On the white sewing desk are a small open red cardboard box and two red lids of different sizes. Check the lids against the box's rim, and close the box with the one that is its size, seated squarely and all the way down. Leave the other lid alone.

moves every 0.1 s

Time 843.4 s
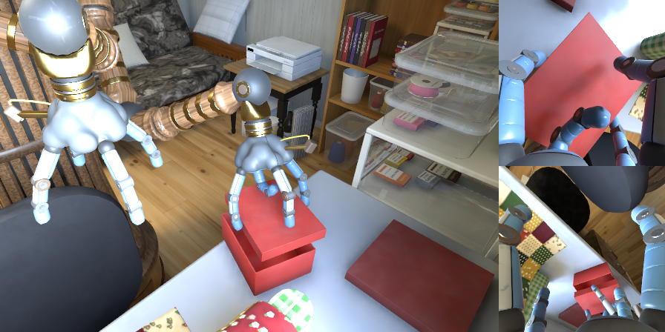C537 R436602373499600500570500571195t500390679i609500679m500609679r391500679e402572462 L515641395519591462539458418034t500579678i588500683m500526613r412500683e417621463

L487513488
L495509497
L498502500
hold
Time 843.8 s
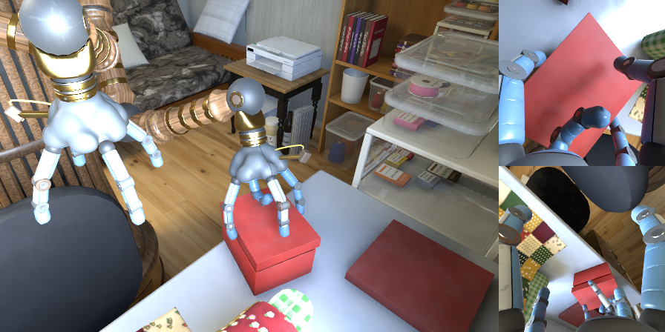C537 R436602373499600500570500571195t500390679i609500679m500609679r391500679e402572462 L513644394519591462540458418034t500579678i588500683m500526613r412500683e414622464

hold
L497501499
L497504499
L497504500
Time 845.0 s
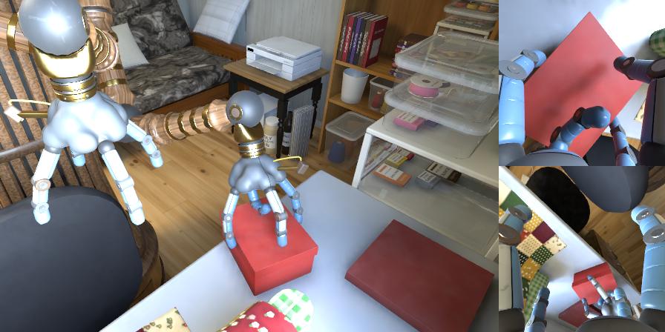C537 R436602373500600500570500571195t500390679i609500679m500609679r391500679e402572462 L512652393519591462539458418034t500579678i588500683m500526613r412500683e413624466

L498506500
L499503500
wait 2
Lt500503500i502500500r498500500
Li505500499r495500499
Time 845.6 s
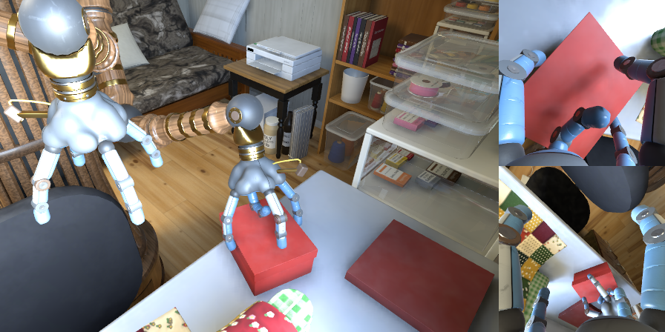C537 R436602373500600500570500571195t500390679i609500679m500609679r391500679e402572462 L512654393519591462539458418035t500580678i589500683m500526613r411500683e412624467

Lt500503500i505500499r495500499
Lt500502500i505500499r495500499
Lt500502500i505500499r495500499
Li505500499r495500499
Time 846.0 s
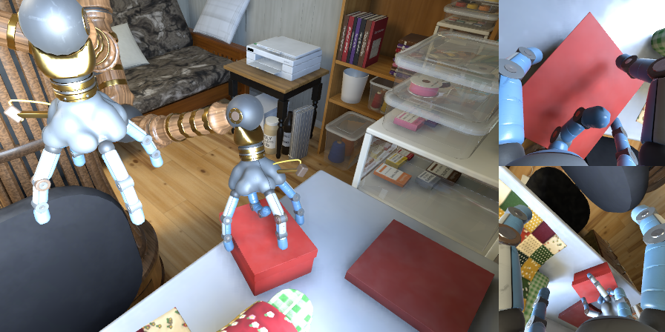C537 R436602373499600500570500571195t500390679i609500679m500609679r391500679e402572462 L512654393519591462539458418038t500583678i595500682m500526613r405500682e412624467

Li505500499r495500499
Lt500501501i505500499r495500499
Li505500499r495500499
Lt500502501i505500499r495500499
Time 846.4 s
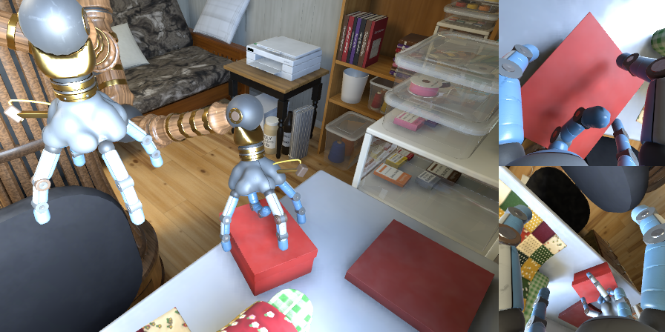C537 R436602373500600500570500571195t500390679i609500679m500609679r391500679e402572462 L512654393519591462539458418039t500584680i601500681m500526613r399500681e412624467

Lt500503500i505500499r495500499
Lt500503499i505500499r495500499
L498498500t500503499i505500498r495500498
L498490500t500503499i505500498r495500498
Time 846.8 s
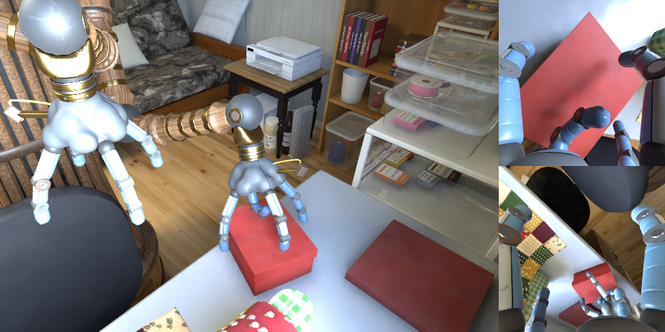C537 R436602373499600500570500571195t500390679i609500679m500609679r391500679e402572462 L512653393519591462540458418043t500588678i606500680m500526613r393500680e412624467

L498480501t500503499i505500498r495500498
L497469506t500503499i505500498r495500498
L493463512t500503499i505500498r495500498
L488464521t500503499i505500498r495500498
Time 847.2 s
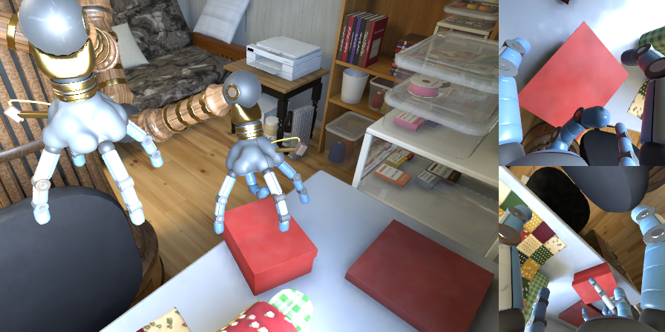C537 R436602373499600500570500571195t500390679i609500679m500609679r391500679e402572462 L510639397519590462539457419047t500592677i612500677m500526613r387500677e413623465

L485467529r495500498
L485471531i503500499r496500498
L486474528
L489480521
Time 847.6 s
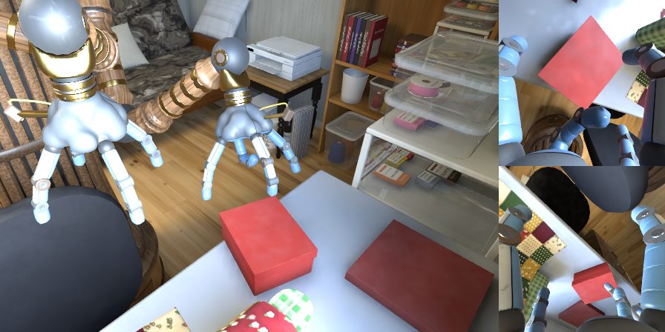C537 R436602373499600500570500571195t500390679i609500679m500609679r391500679e402572462 L504627410520590461539457419048t500593677i616500676m500526613r383500675e412625467

L492487514
L496494507
hold
hold
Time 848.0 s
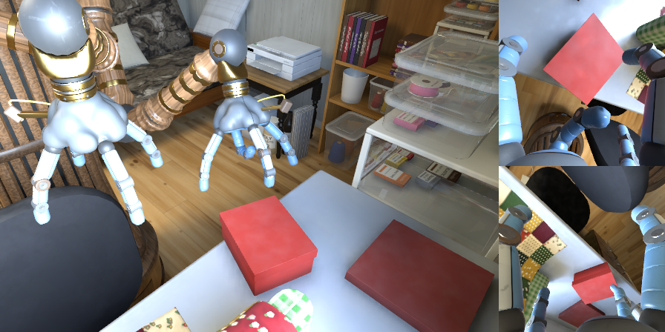C537 R436602373499600500570500571195t500390679i609500679m500609679r391500679e402572462 L503625412519590462539457419048t500593677i616500676m500526613r383500675e412625467

hold
hold
hold
hold
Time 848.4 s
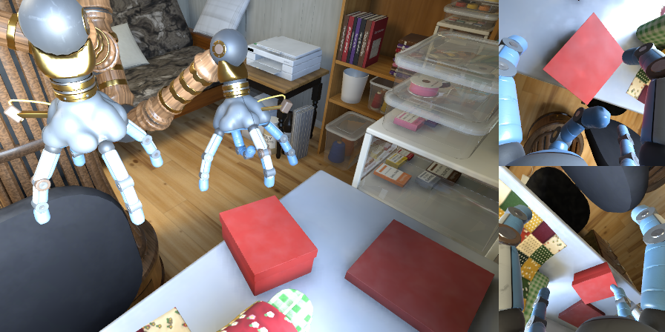C537 R436602373500600500570500571195t500390679i609500679m500609679r391500679e402572462 L503625412519591462539458418048t500593677i616500676m500526613r383500675e412625467

hold
hold
hold
hold
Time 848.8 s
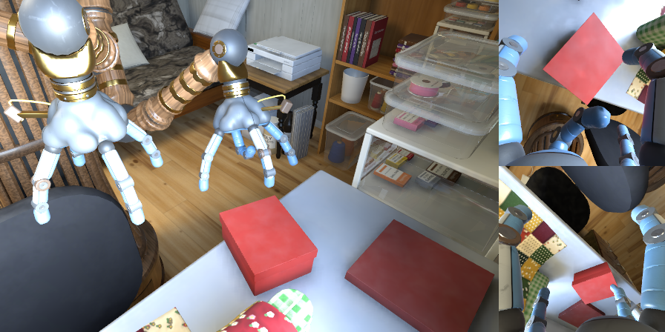C537 R436602373499600500570500571195t500390679i609500679m500609679r391500679e402572462 L503625412519591462539458418048t500593677i616500676m500526613r383500675e412625467

done
